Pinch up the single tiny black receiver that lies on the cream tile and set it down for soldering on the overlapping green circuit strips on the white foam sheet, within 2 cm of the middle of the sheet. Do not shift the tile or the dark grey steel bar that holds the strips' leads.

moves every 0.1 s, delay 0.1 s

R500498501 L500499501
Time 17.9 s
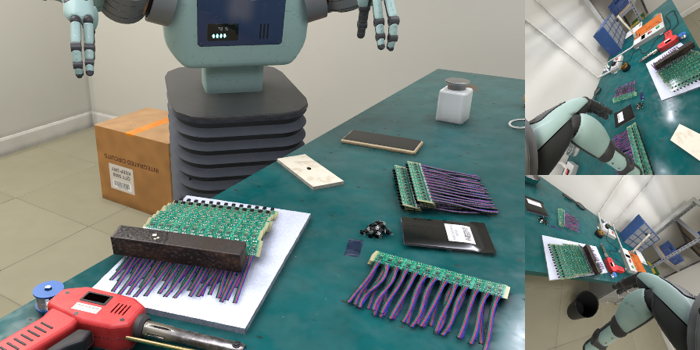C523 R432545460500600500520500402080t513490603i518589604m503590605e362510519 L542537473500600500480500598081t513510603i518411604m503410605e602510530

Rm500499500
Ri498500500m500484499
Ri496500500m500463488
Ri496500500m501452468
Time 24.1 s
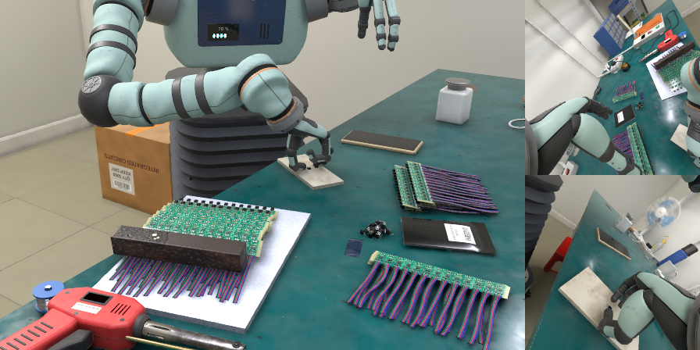C523 R520597480505600502591495540006t515526590i515554592m505537562e429567488 L542537473500600500480500598081t513510603i518411604m503410605e602509530

hold
Ri500495500
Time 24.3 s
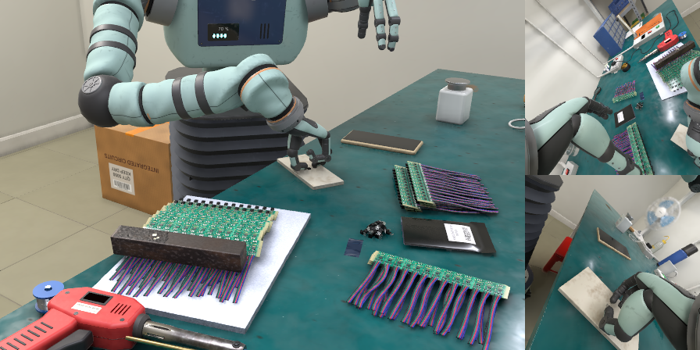C523 R520597480505600502591495540000t515530590i516549592m505537562e429567488 L542537473500600500480500598081t513510603i518411604m503410605e602509530

Ri500495500
Rt500502500
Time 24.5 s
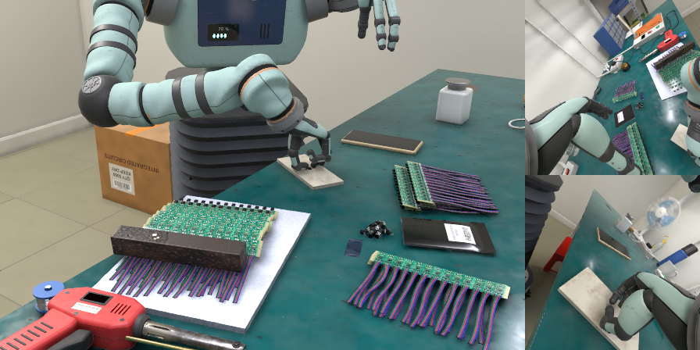C523 R520597480505600502591495540000t515531590i516547591m505537562e429567488 L542537473500600500480500598081t513510603i518411604m503410605e602509530

Rt500503500i501496500
Rt500499500i500499500
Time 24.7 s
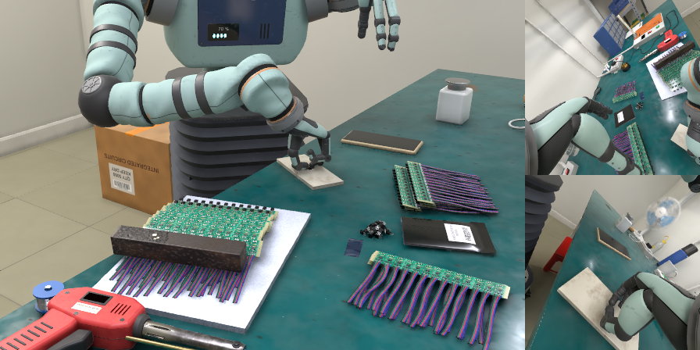C523 R520597480505600502591495540000t515531590i516545592m505537562e429567488 L542537473500600500480500598081t513510603i518411604m503410605e602509530

Rt500500499i500499499m500500498
Rm500500497
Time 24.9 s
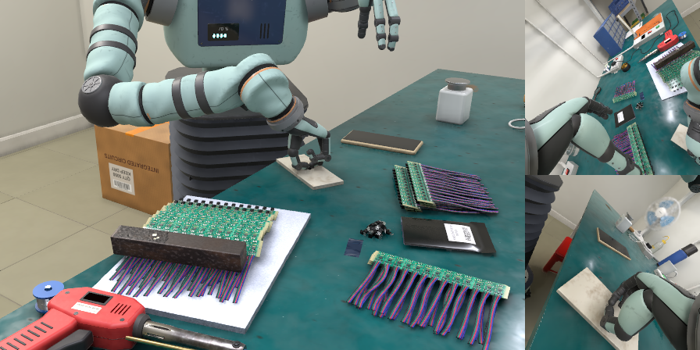C523 R520597480505600502591495540000t515531590i516545592m505537562e429567488 L542537473500600500480500598081t513510603i518411604m503410605e602509530

R499497501t500502499i500498499
R499494501m500500498
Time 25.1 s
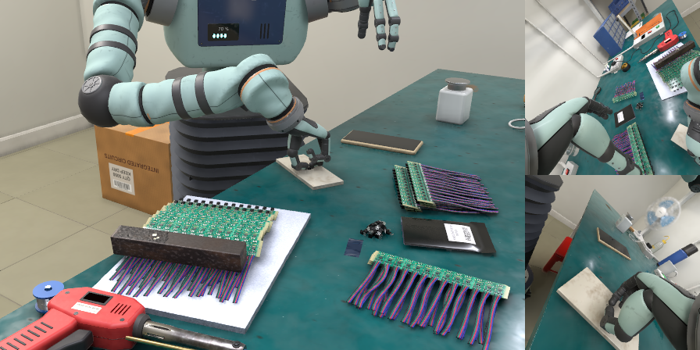C523 R520597480504600502591495540000t515530590i516545591m506537560e429567488 L542537473500600500480500598081t513510603i518411604m503410605e602509530

R499491501
R499489501m500500499
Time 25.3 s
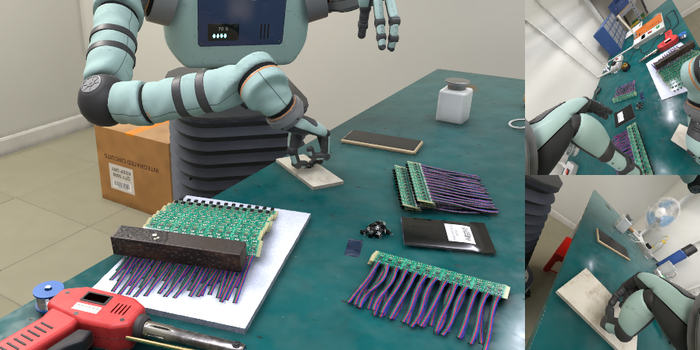C523 R520595480505600502591495540000t515530590i516545592m506537559e429566487 L542537473500600500480500598081t513510603i518411604m503410605e602509530

R499488501
R499487501
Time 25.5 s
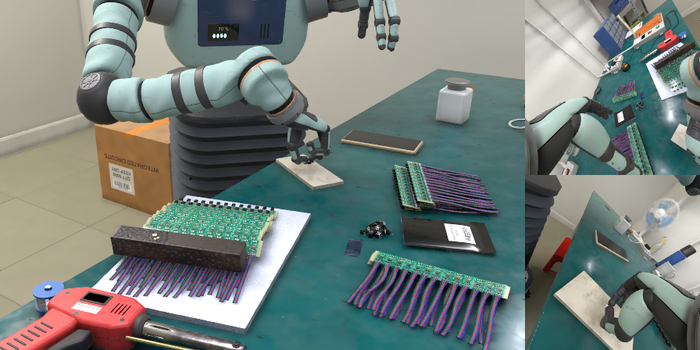C523 R520594480505600502591495540000t515530590i516545592m506537559e429566487 L542537473500600500480500598081t513510603i518411604m503410605e602509530

R499490500
R500494500
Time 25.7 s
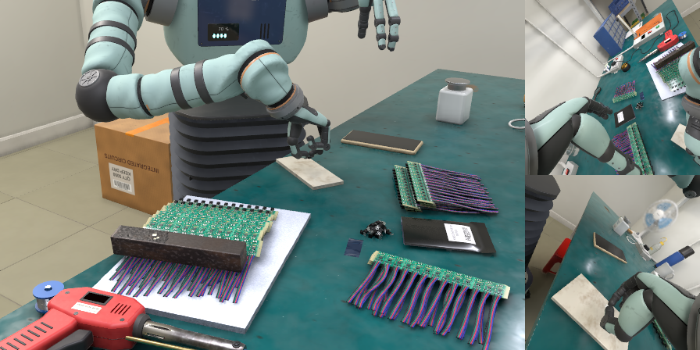C523 R519591480505600502591495540000t515530590i516545592m506537559e429564486 L542537473500600500480500598081t513510603i518411604m503410605e602509530

R500497501
hold
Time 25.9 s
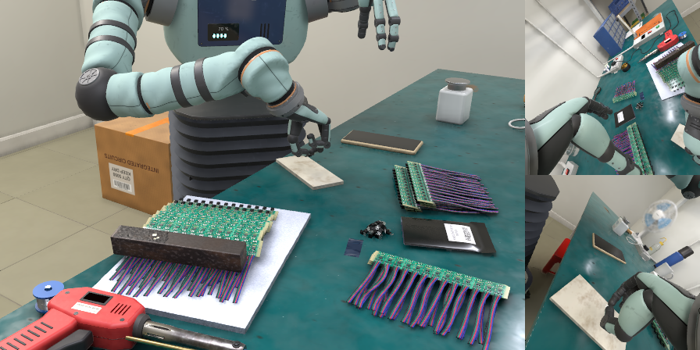C523 R520591480505600502591495540000t515530590i516545592m506537559e429564486 L542537473500600500480500598081t513510603i518411604m503410605e602509530

hold
R494492492501503500500
R489485483502506500500
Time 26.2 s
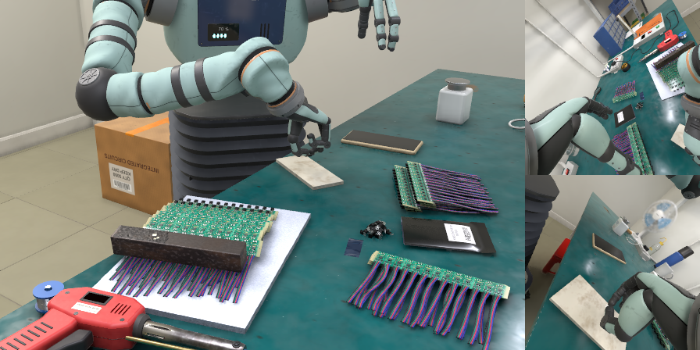C523 R520591480505600502591495540000t515530590i516545592m506537559e429564486 L542537473500600500480500598081t513510603i518411604m503410605e602509530

R484483473503509500500
R480484465503512501500
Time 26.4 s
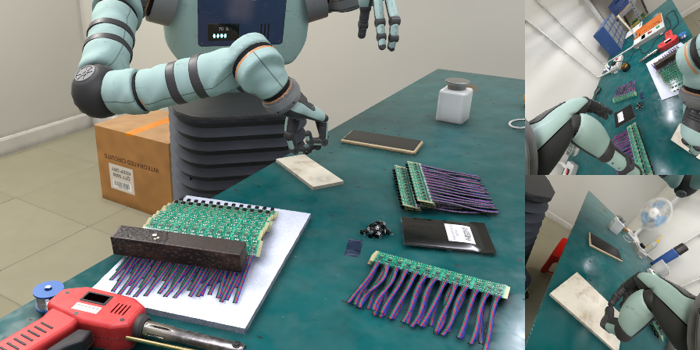C523 R517587474505600504594494534000t515530590i516545592m506537559e426560484 L542537473500600500480500598081t513510603i518411604m503410605e602509530

R478486461503512501500
R477489459503512501500
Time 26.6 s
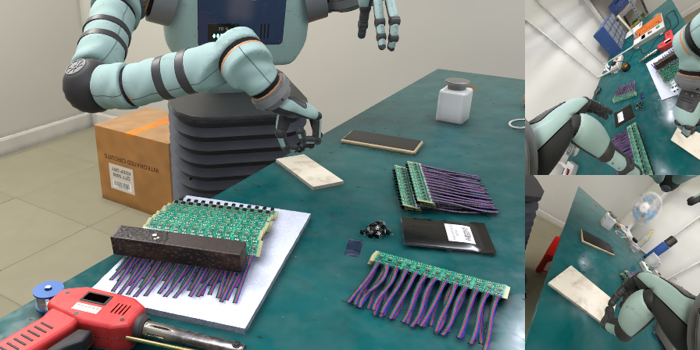C523 R513584468504600506596494527000t515530590i516545592m506537559e424558483 L542537473500600500480500598081t513510603i518411604m503410605e602509530

R476492459504513502500
R476493459503513502500
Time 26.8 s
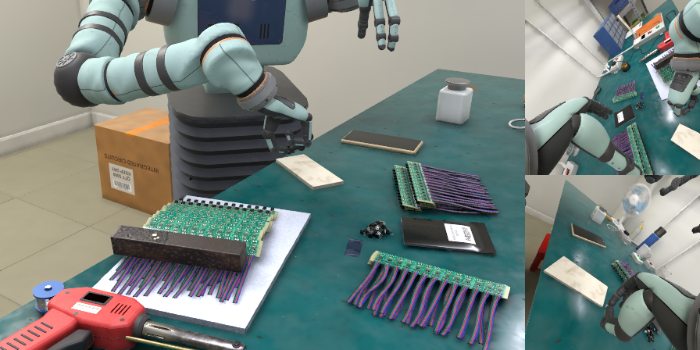C523 R507582457504600509599494516000t515531590i516545592m506537559e421554482 L542537473500600500480500598081t513510603i518411604m503410605e602509530

R476495458503513501500
R476497458503512501500
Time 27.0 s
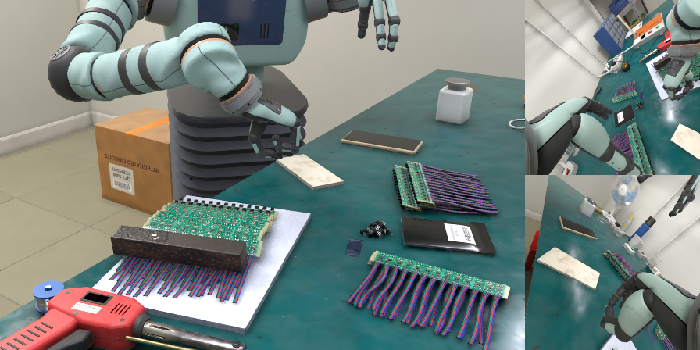C523 R502581447504599511600495506000t515531590i516545592m506537559e420552481 L542537473500600500480500598081t513510603i518411604m503410605e602509530

R476498458503512501500
R476500459503513501500
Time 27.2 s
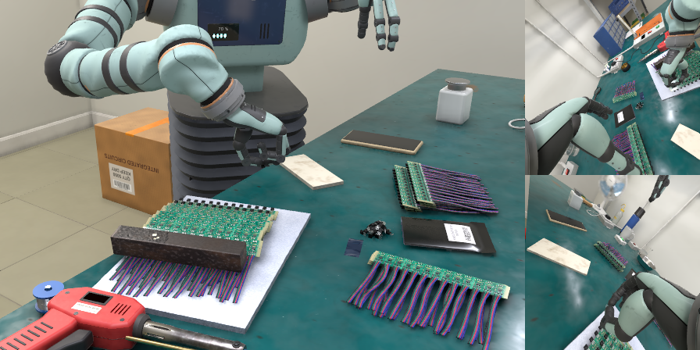C523 R498581440504599514600496498000t515531590i516545592m506537559e420551481 L542537473500600500480500598081t513510603i518411604m503410605e602509530

R477502460502513501500
R478504461502513502500
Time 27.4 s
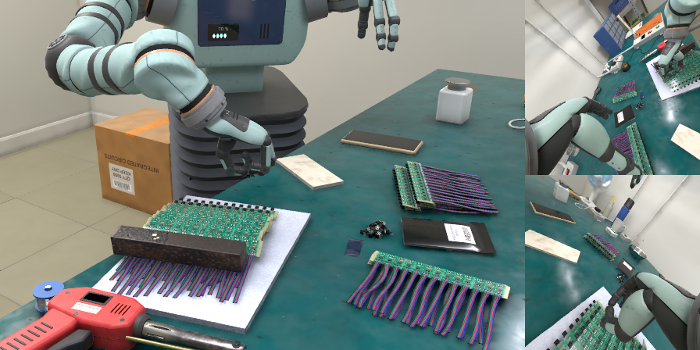C523 R492581430505599516599496489000t515531590i516545592m506537559e421548480 L542537473500600500480500598081t513510603i518411604m503410605e602509530

R481505467503513502500
R485506474502511502500
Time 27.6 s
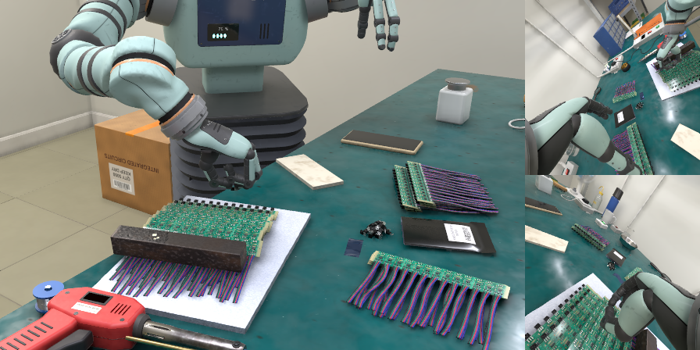C523 R487582421506598518598498479000t515531590i516545592m506537559e424545479 L542537473500600500480500598081t513510603i518411604m503410605e602509530

R489505481501507501500
R493504488
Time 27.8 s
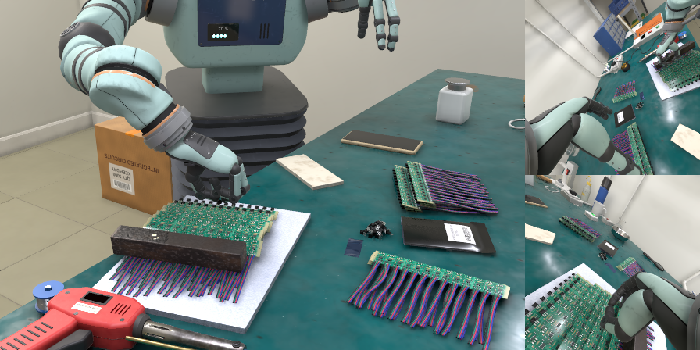C523 R484584415507598520595499470000t515531590i516545592m506537559e429543478 L542537473500600500480500598081t513510603i518411604m503410605e602509530

R496502496
hold
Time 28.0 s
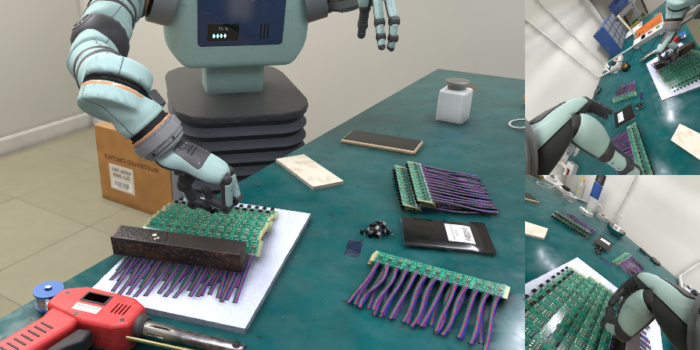C523 R482585411508598521595499468000t515531590i516545592m506537559e435539477 L542537473500600500480500598081t513510603i518411604m503410605e602509530

hold
hold
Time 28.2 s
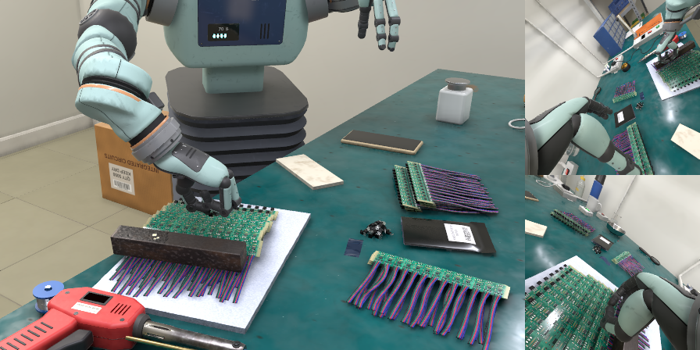C523 R482585411507598520595500468000t515531590i516545592m506537559e436538477 L542537473500600500480500598081t513510603i518411604m503410605e602509530

hold
R499503505
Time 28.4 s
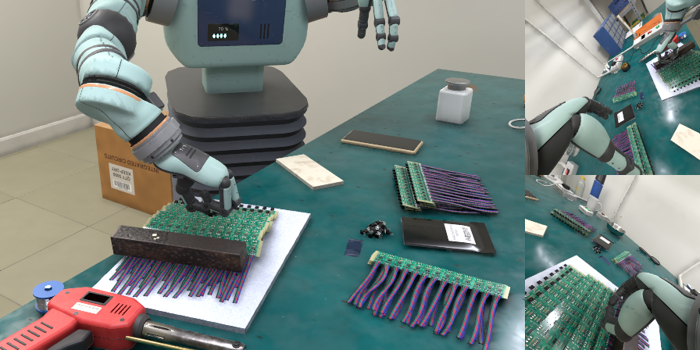C523 R482585411507598520595500468000t515531590i516545592m506537559e436538477 L542537473500600500480500598081t513510603i518411604m503410605e602509530

R499509505
R499511505
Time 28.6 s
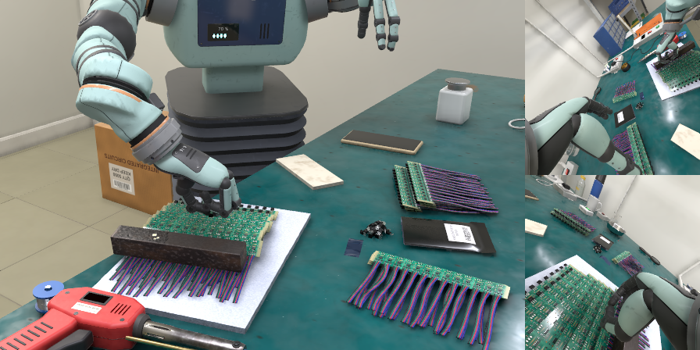C523 R482586411507598520595500468000t515531590i516545592m506537559e435539477 L542537473500600500480500598081t513510603i518411604m503410605e602509530

R500510505
R500508505
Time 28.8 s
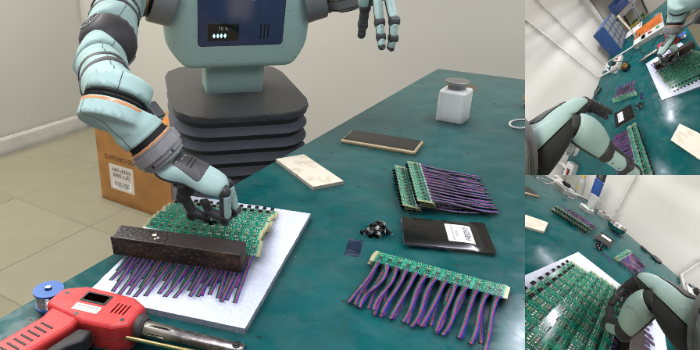C523 R482589411507598520595500468000t515531590i516545592m506537559e436540478 L542537473500600500480500598081t513510603i518411604m503410605e602509530

R500504504
R499501504
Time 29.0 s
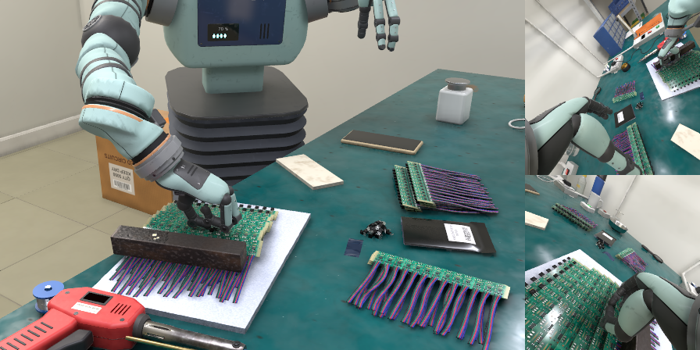C523 R482591411507598520595500468000t515531590i516545592m506537559e437541478 L542537473500600500480500598081t513510603i518411604m503410605e602509530

hold
hold
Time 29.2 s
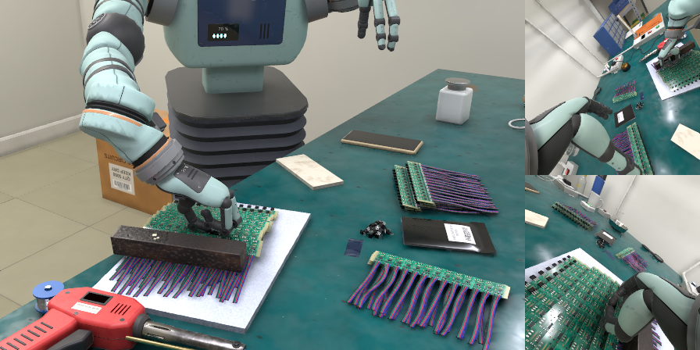C523 R482592411507598520595500468000t515531590i516545592m506537559e439540478 L542537473500600500480500598081t513510603i518411604m503410605e602509530

hold
hold
Ri500499500
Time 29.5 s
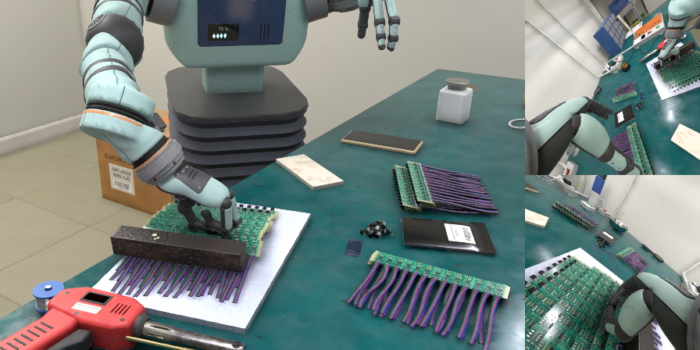C523 R482592411507598520595500468000t515531590i516545592m506537559e439540478 L542537473500600500480500598081t513510603i518411604m503410605e602509530

Rt500501500
Rt500499500i500501500
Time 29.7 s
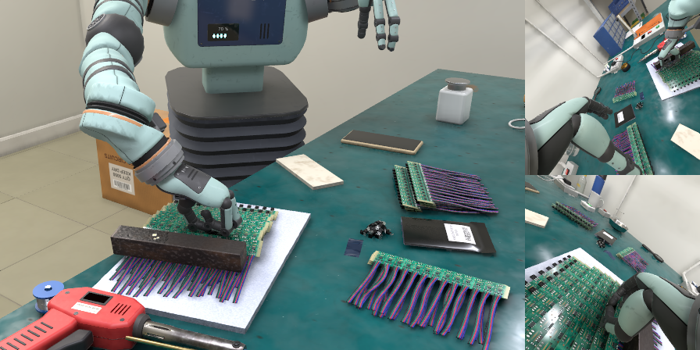C523 R482592411507598520595500468000t515531590i516545592m506537559e439540478 L542537473500600500480500598081t513510603i518411604m503410605e602509530

Rt500498500
Rt500497500i500503500
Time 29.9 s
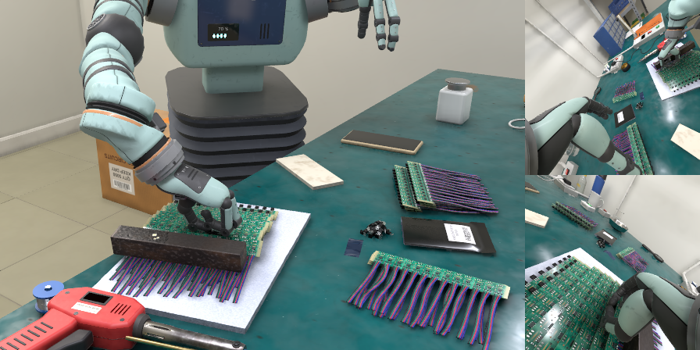C523 R482592411507598520595500468000t515530590i516545592m506537559e439540478 L542537473500600500480500598081t513510603i518411604m503410605e602509530

Rt500499500i499504500m500500501
Rm500500502
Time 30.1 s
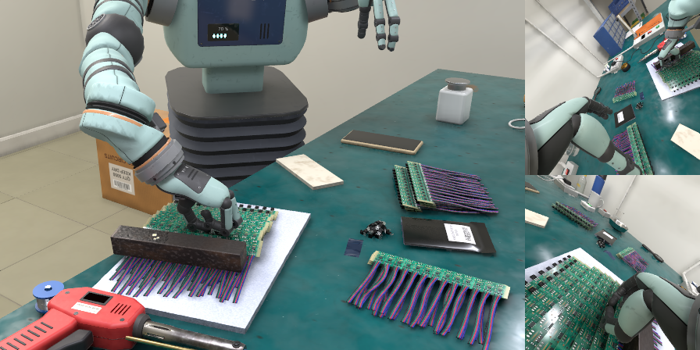C523 R482592411507598520595500468000t515529590i516546592m506537559e439540478 L542537473500600500480500598081t513510603i518411604m503410605e602509530

Rt500501500m500500503
Ri500501500
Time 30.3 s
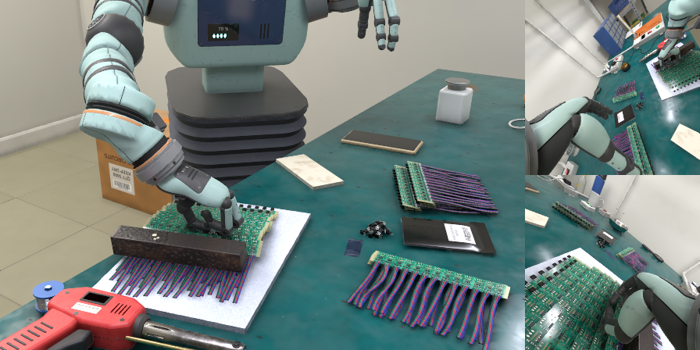C523 R482592411507598520595500468001t515529590i515548592m506537559e439540478 L542537473500600500480500598081t513510603i518411604m503410605e602509530

R499494504
R499490504m500500501
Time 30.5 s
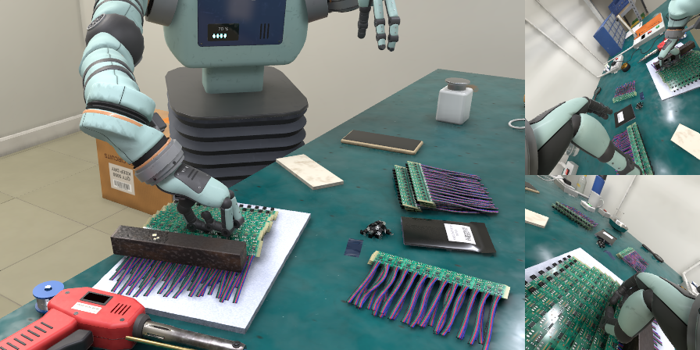C523 R482592411507598520595500468001t515529590i515549592m506537561e439540478 L542537473500600500480500598081t513510603i518411604m503410605e602509530

R498487505
R498485505
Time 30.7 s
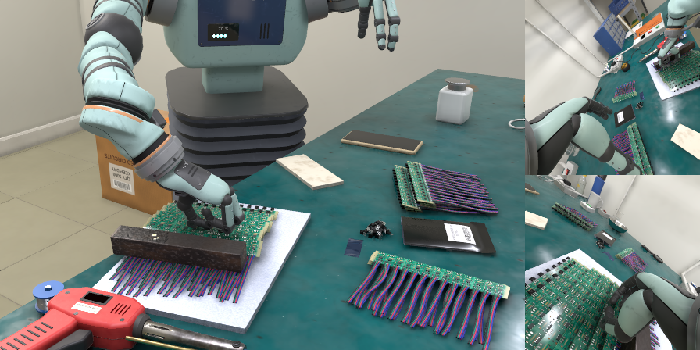C523 R482590411507598520595500468001t515529590i515549592m506537562e436541478 L542537473500600500480500598081t513510603i518411604m503410605e602509530

R499483504
R499484503
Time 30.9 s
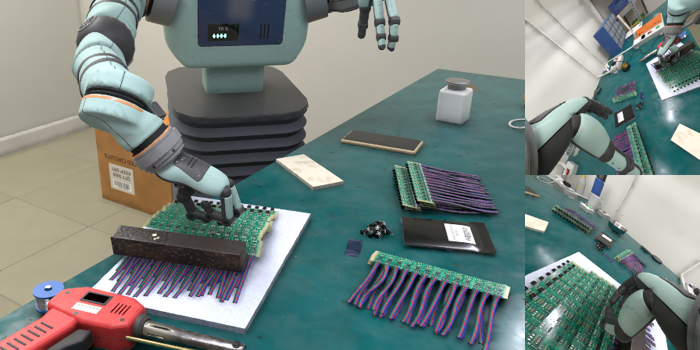C523 R482588412507598520595500468001t515529590i515549592m506537562e435541478 L542537473500600500480500598081t513510603i518411604m503410605e602509530

R499489504
hold
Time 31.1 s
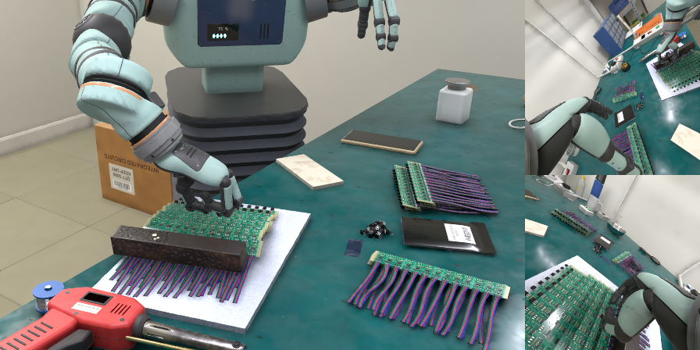C523 R482585411507598520595500468001t515529590i515549592m506537562e434540477 L542537473500600500480500598081t513510603i518411604m503410605e602509530

R499498503
hold
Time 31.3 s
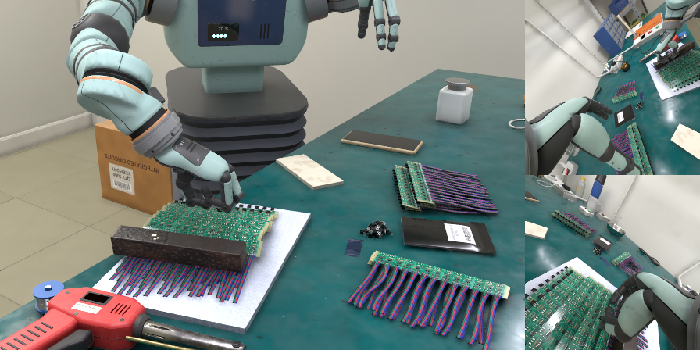C523 R482584412507598520595500468001t515529590i515549592m506537562e433540477 L542537473500600500480500598081t513510603i518411604m503410605e602509530

hold
hold
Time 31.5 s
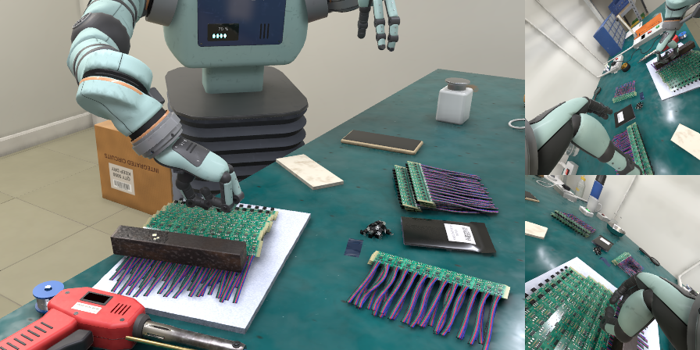C523 R482584412507598520595500468001t515529590i515549592m506537562e433540477 L542537473500600500480500598081t513510603i518411604m503410605e602509530

hold
R498488505t500494500i499506500
R497477509t499489501i498511500
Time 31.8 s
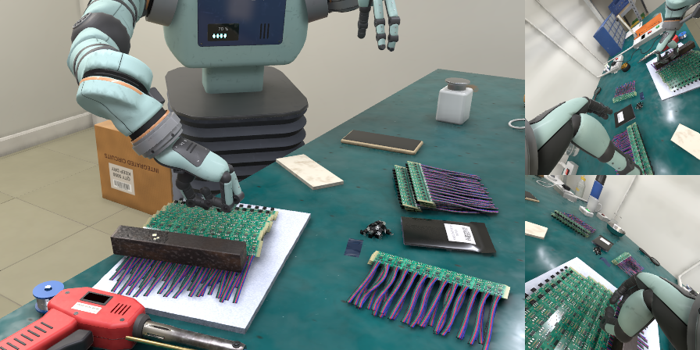C523 R482583412507598520595500468001t515529590i515549592m506537562e433539477 L542537473500600500480500598081t513510603i518411604m503410605e602509530

R494470517t499485501i498516500
R490468525t498483502i498517501
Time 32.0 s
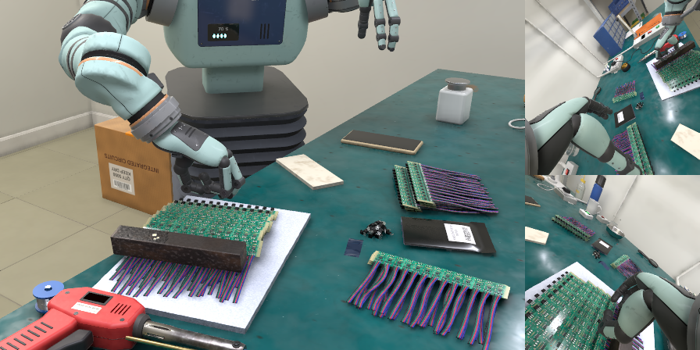C523 R481576415507598519595500468015t514520591i514559592m506537562e425541477 L542537473500600500480500598081t513510603i518411604m503410605e602509530

R487474531
R487480533
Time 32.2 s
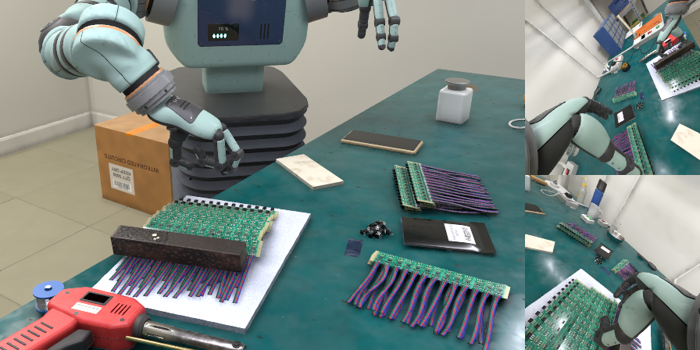C523 R479571419507598519595500468026t513513592i513567592m506537562e420542478 L542537473500600500480500598081t513510603i518411604m503410605e602509530

R489486529i500502500
R492491522e479499505
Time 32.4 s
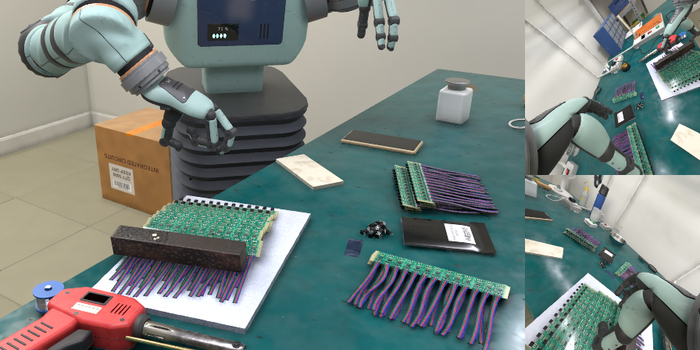C523 R476567426507598519595500468032t513509592i513570593m506537562e411543480 L542537473500600500480500598081t513510603i518411604m503410605e602509530

R496495513e490498502
hold
